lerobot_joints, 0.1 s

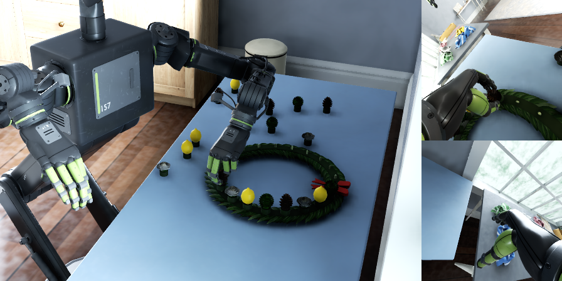R joints 76 89 -38 115 -91 91 -154, 382 -412 1075, 0 0 -100, 100 0 0, 96, tips 15 -12 123, 21 106 124, 4 106 125, -13 107 122, -28 104 102. L joints 57 47 -60 118 89 -71 -27, 377 91 850, 0 0 -100, -3 100 0, 26, tips 15 -27 124, 25 -68 125, 6 -67 125, -10 -42 56, -22 -42 51. Torso joints 336. Base. Camera 1235 -1046 1775, -54 68 -50, 78 63 2
{"right_j1.pos": 76.0, "right_j2.pos": 88.8, "right_j3.pos": -38.4, "right_j4.pos": 115.3, "right_j5.pos": -90.6, "right_j6.pos": 91.0, "right_j7.pos": -154.0, "right_grip.pos": 100, "right_thumb_x.pos": 15.0, "right_thumb_y.pos": -12.0, "right_thumb_z.pos": 123.1, "right_index_x.pos": 21.1, "right_index_y.pos": 105.7, "right_index_z.pos": 124.2, "right_middle_x.pos": 4.0, "right_middle_y.pos": 106.3, "right_middle_z.pos": 125.3, "right_ring_x.pos": -12.5, "right_ring_y.pos": 106.7, "right_ring_z.pos": 121.6, "right_little_x.pos": -28.1, "right_little_y.pos": 104.4, "right_little_z.pos": 102.2, "left_j1.pos": 57.4, "left_j2.pos": 47.2, "left_j3.pos": -59.5, "left_j4.pos": 117.5, "left_j5.pos": 88.8, "left_j6.pos": -70.7, "left_j7.pos": -26.6, "left_grip.pos": 27, "left_thumb_x.pos": 15.3, "left_thumb_y.pos": -26.6, "left_thumb_z.pos": 124.0, "left_index_x.pos": 24.5, "left_index_y.pos": -67.5, "left_index_z.pos": 125.4, "left_middle_x.pos": 6.3, "left_middle_y.pos": -67.2, "left_middle_z.pos": 125.1, "left_ring_x.pos": -9.9, "left_ring_y.pos": -42.2, "left_ring_z.pos": 56.0, "left_little_x.pos": -21.9, "left_little_y.pos": -42.1, "left_little_z.pos": 51.0, "t1.pos": 336.1, "forward.pos": 0.0, "left.pos": 0.0, "turn_left.pos": 0.0}

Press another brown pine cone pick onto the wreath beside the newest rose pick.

{"right_j1.pos": 76.0, "right_j2.pos": 88.8, "right_j3.pos": -38.4, "right_j4.pos": 115.3, "right_j5.pos": -90.6, "right_j6.pos": 91.0, "right_j7.pos": -154.0, "right_grip.pos": 100, "right_thumb_x.pos": 14.9, "right_thumb_y.pos": -12.0, "right_thumb_z.pos": 123.1, "right_index_x.pos": 21.1, "right_index_y.pos": 105.6, "right_index_z.pos": 124.3, "right_middle_x.pos": 3.9, "right_middle_y.pos": 106.3, "right_middle_z.pos": 125.3, "right_ring_x.pos": -12.6, "right_ring_y.pos": 106.7, "right_ring_z.pos": 121.6, "right_little_x.pos": -28.2, "right_little_y.pos": 104.3, "right_little_z.pos": 102.2, "left_j1.pos": 56.9, "left_j2.pos": 47.2, "left_j3.pos": -59.7, "left_j4.pos": 117.3, "left_j5.pos": 88.3, "left_j6.pos": -70.2, "left_j7.pos": -27.0, "left_grip.pos": 11, "left_thumb_x.pos": 18.0, "left_thumb_y.pos": -53.5, "left_thumb_z.pos": 114.5, "left_index_x.pos": 22.3, "left_index_y.pos": -53.1, "left_index_z.pos": 121.4, "left_middle_x.pos": 5.8, "left_middle_y.pos": -53.6, "left_middle_z.pos": 120.0, "left_ring_x.pos": -10.4, "left_ring_y.pos": -41.7, "left_ring_z.pos": 56.6, "left_little_x.pos": -21.6, "left_little_y.pos": -42.1, "left_little_z.pos": 50.9, "t1.pos": 336.1, "forward.pos": -0.1, "left.pos": 0.0, "turn_left.pos": 0.0}
